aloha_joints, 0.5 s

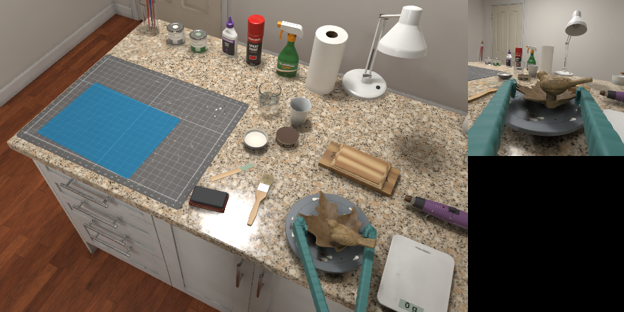R joints 50 19 136 105 76 26, 786 -270 976, 93 35 -10, 34 -94 -2, 162. Torso joints 185. Camera 192 -241 1951, 56 26 -78, 44 -90 2
[0.875, 0.327, 2.369, 1.838, 1.334, 0.454, 0.85, 0.185]

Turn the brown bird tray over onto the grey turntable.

[0.876, 0.344, 2.376, 1.842, 1.338, 0.430, 0.71, 0.185]
